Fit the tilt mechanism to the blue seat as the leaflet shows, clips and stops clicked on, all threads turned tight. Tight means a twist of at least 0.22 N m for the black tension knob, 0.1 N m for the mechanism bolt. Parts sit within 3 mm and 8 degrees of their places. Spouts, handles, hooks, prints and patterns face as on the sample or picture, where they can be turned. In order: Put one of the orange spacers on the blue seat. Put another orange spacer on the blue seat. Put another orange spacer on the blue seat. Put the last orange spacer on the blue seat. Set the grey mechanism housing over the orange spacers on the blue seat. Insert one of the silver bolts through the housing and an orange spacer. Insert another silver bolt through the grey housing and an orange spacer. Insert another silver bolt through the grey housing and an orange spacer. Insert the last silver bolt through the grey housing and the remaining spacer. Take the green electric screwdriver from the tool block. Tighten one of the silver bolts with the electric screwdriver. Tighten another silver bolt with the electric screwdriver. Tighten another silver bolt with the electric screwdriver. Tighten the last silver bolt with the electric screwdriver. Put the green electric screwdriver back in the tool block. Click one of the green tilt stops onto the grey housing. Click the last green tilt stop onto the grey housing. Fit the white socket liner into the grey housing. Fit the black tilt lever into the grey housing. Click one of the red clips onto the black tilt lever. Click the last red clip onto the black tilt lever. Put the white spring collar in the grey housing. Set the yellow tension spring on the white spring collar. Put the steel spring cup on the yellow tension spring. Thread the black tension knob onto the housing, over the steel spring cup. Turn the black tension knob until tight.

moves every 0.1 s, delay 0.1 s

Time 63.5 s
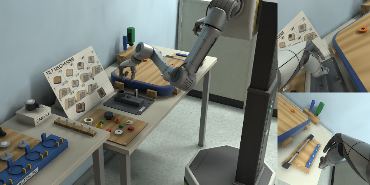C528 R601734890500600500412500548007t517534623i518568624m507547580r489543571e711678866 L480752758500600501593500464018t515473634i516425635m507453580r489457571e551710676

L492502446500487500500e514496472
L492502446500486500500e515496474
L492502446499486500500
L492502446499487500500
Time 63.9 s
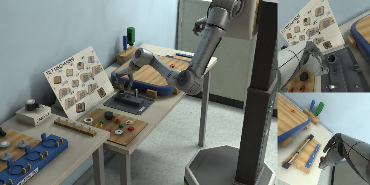C528 R601734890500600500412500548007t517534623i518568624m507547580r489543571e711678866 L476753735500600501599500484018t515473634i516425635m507453580r489457571e557708663

L493502446500487500500
L493502446500487500500
L492502446499487500500e511493480
L492502447499487500500e509492481
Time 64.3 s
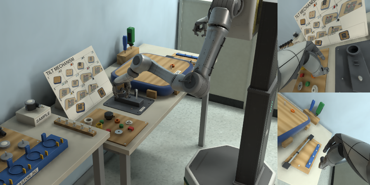C528 R601734890500600500412500548007t517534623i518568624m507547580r489543571e711678866 L473754712501600501600499503018t515473634i516425635m507453580r489457571e564706654

L492502447499488501500e510492481
L493503451499491501500
L495505458499495500500
L496507470500497500500
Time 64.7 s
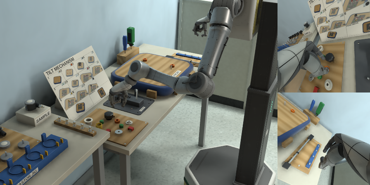C528 R601734890500600500412500548007t517534623i518568624m507547580r489543571e711678866 L470755690500600500598500518018t515473634i516425635m507453580r489457571e568702646

L498509483
L500510492
L501511498
L501509500
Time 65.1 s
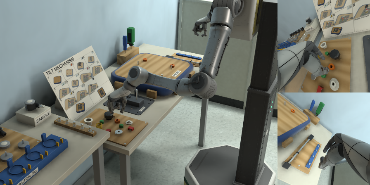C528 R601734890500600500412500548007t517534623i518568624m507547580r489543571e711678866 L469760684500600500598500520018t515473634i516425635m507453580r489457571e570701643

hold
hold
hold
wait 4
L500505500t500499500i500501500
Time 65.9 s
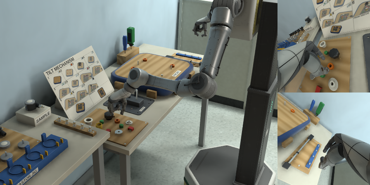C528 R601734890500600500412500548007t517534623i518568624m507547580r489543571e711678866 L469761684500600500598500520018t515473634i516425635m507453580r489457571e570702644

L500512500t500494499i500506499m500500499r500499499
L501519500t500499500i500501500m499500500r500499500
L501522499t500502500i500499500m500500501r500500501
L500518499m500500501
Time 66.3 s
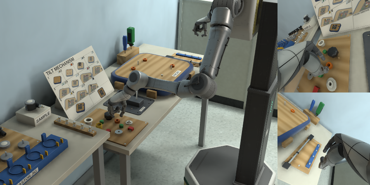C528 R601734890500600500412500548007t517534623i518568624m507547580r489543571e711678866 L469768684500600500598500520014t515471634i517427635m506453580r489456571e571705647

L500511500
L501504500
hold
hold
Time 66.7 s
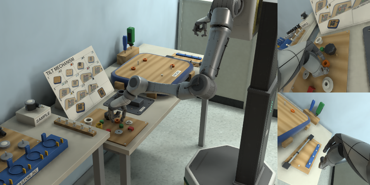C528 R601734890500600500412500548007t517534623i518568624m507547580r489543571e711678866 L469772684500600500598500520018t515473634i517426635m507453580r489457571e571706649

hold
Lt500498500i499502500
Lt501496500i500503500
Li500504500
Lt500497500i500504500
Lt500497500i500504500
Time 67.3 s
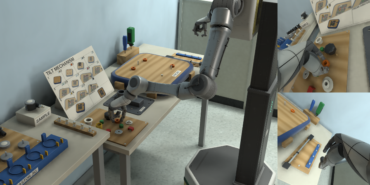C528 R601734890500600500412500548007t517534623i518568624m507547580r489543571e711678866 L469772684500600500598500520014t515470634i516428635m507453580r489457571e571706649

Lt500499500i500502500
L500500499t500494498i501506498m500500497r500500497
Lt500491498i501509497
L500498500t500491498m500500496r500500497
L501494500t500490498i501509498m500500497r500500497
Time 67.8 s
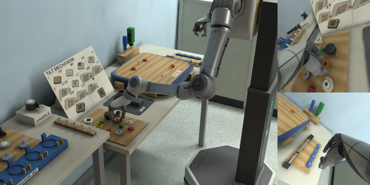C528 R601734890500600500412500548007t517534623i518568624m507547580r489543571e711678866 L469772684500600500598500520012t515469634i517430635m507453578r489457569e571706649

L501490499t500490498m500500497r500500497
L501488499t501490498i502510498m500500497r500500497e497494494
L502483502500501500500t501490497m500500497r500499497
L504474505t500489497i501511497m500500497r500499497
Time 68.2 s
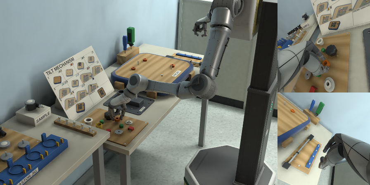C528 R601734890500600500412500548007t517534623i518568624m507547580r489543571e711678866 L469769684500600500598500520011t515469634i517430635m507453574r489457565e571704647

L508467512500503500500t500489497m500500497r500499497
L515464523500506500500t500489497i501512496m500500497
L521468533500509500500t500487497i502513496m500499497r500499498
L526476540500511499500t500487496e498498498
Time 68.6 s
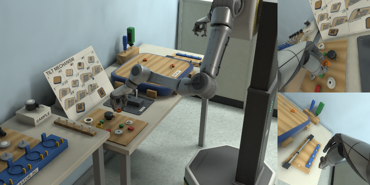C528 R601734890500600500412500548007t517534623i518568624m507547580r489543571e711678866 L472756690499600500599501515011t515468634i516431635m507453570r489455562e571702643

L528484544500512499500t501487496r500498499e497501502
L528490546500512499500t500487496m500499499e498505507
L528493546501512499500t500487497e498508511
L529494547501512499500t500487497e498509513
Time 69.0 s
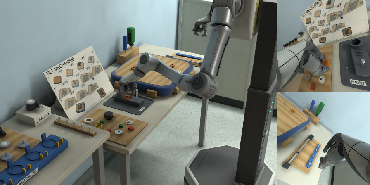C528 R601734890500600500412500548007t517534623i518568624m507547580r489543571e711678866 L483748708500600499600500499011t515468634i516431635m507452568r489453560e571702644

L530495547500512500500t500487497e497509515
L529495546500512500500t500487496
L529496545501512499500t500487496
L528495546501512499500t500487496
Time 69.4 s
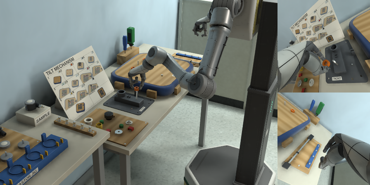C528 R601734890500600500412500548007t517534623i518568624m507547580r489543571e711678866 L495746728499600499598500481012t515469634i516431635m507451567r489453560e570707651

L528495546501512500500t500487496
L529494546501512500500t500487497e492510524
L529495545500512499500t500487497e491509525
L529495545500512499500t500487497e491509528
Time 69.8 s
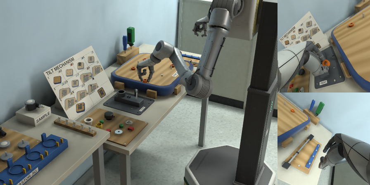C528 R601734890500600500412500548007t517534623i518568624m507547580r489543571e711678866 L507744748499600500593501464012t515468634i516431635m507451567r489453560e568711661

L529494546501512499500t500487496e492509530
L528494545501512500500t500487496e492508532
L528495545501511500500t500487496e494508534
L529497545500510499500t500487496e495507536
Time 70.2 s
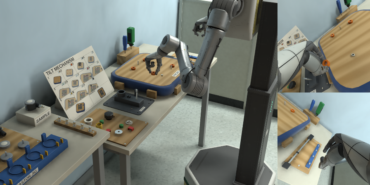C528 R601734890500600500412500548007t517534623i518568624m507547580r489543571e711678866 L519742768499600500586500448012t515468634i516431635m507451567r489453560e564715674

L526501541500508499500t500487496
L522507534501506500500t500487497
L516512523t500487497
L508512511t500487497
